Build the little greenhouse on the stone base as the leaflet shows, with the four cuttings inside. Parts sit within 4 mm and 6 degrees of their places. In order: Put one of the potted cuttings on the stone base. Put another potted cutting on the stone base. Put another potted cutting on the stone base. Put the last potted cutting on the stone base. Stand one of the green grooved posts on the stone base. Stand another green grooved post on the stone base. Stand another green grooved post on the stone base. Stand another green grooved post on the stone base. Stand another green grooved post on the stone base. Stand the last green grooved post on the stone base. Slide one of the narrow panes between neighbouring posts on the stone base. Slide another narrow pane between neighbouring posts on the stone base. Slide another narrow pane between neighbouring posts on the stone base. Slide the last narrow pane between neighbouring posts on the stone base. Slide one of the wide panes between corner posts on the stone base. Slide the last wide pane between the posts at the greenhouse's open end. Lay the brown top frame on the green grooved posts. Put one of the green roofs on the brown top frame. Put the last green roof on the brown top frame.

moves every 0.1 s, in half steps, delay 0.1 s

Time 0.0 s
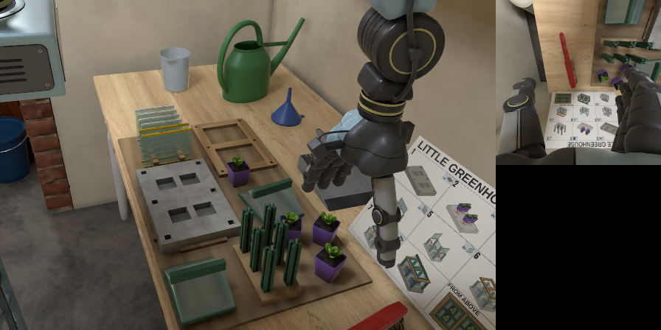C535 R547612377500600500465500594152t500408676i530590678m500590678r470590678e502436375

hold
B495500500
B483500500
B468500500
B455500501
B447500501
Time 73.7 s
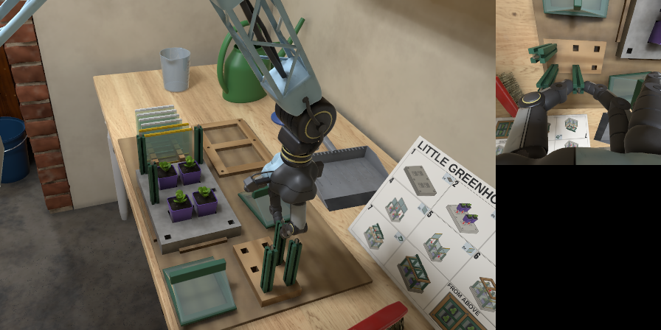C535 R528659420497600507463493593013t500480675i530617663m500517677r470619662e465501378

R500474500t500521491i500493505m500468484r500492506
R500458500i500494504r500492505
R496446506i500495503r500492505
R484446527i500496503r500492505
R468450549i500496502r500492505
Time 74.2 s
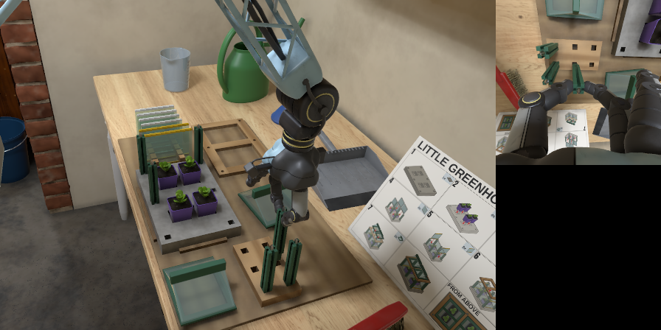C535 R527649420498600507463493593013t500481675i530607671m500517677r470606671e460496377

R456460568
R449468579i500499500r500496502
R445476585t500520491i500497501
R445482587i500495502
R445486587i500495503r500498500
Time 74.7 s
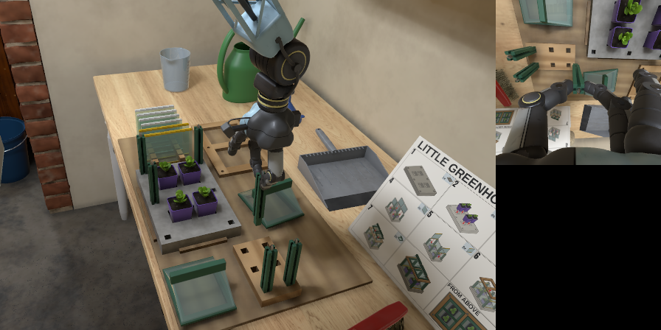C535 R515640440498600507463493593013t500481675i530602673m500517677r470599675e451489386

R445488587i500495502
R445492587i500496502r500497501
R443494587
R443498587503498501500
R445502585
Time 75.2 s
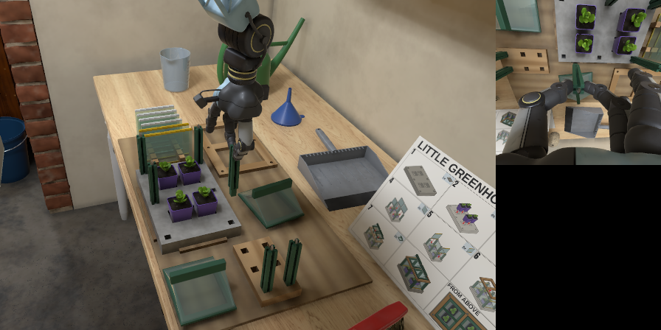C535 R500638463497600507463493593013t500481675i530596676m500517677r470595676e445487398

R449508579
R456514568
R471518544
R486518522
R496512508
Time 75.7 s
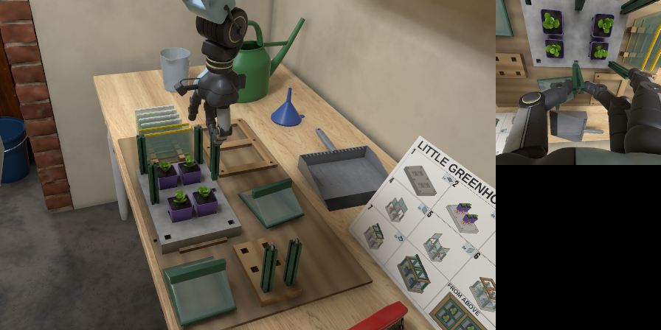C535 R489641480497600507463492592013t500481675i530596676m500517677r470595676e444488409

hold
hold
hold
hold
hold
R499510498
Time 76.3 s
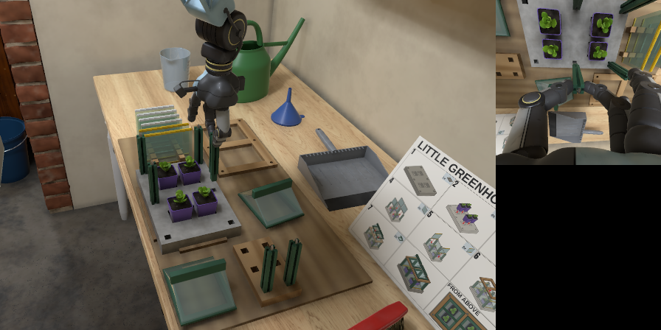C535 R488642480497600507463492592013t500481675i530596676m500517677r470595676e444489410

R499522498
R500532500
R500534500
R500530500
R500524500
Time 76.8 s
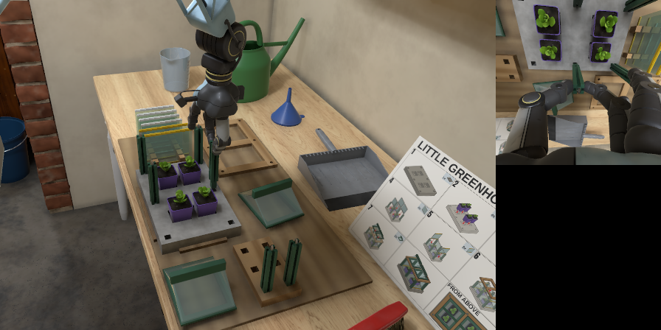C535 R488649480497600507463492592013t500481675i530596676m500517677r470595676e447492412

R500526500
R499530498499502498500
R499528498
R498520501
R500512500
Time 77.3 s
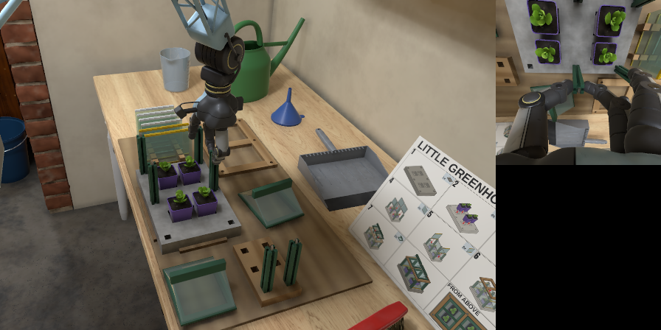C535 R488656480498600507463492593013t500481675i530596676m500517677r470595676e450496415

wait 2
R499498498t500516494i500499500m500476489
Rt500505498m500491497
Rt500499500i500501500m500500501
R500496500i500501500m500501500
R500484500
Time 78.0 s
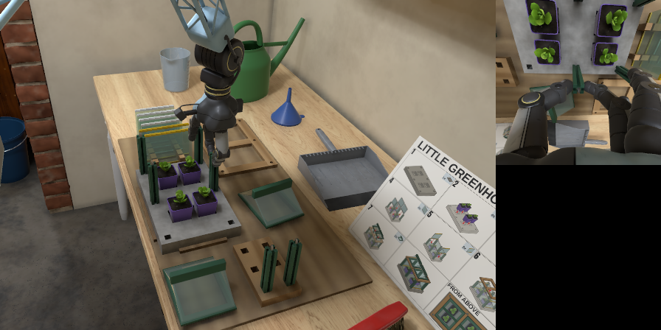C535 R488657480498600507463492593016t500479675i530596676m500518678r470595676e450496416

R500470500t500499500m500500499
R499456498t500497499m500502499
R503448490t500496499m500503499
R514454466t500496500
R525468438i500513493m500503501r500513493
